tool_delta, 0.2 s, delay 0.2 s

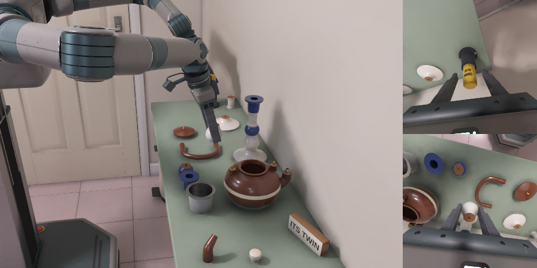R 39 552 1053, 25 97 6, -23 0 97, 49. L 52 561 1481, 50 87 -5, 10 1 100, 74. Base. Camera 649, 0 47 89, 100 -1 0

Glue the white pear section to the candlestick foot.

R500500499500500500490 L500500500500499500456 B500500500
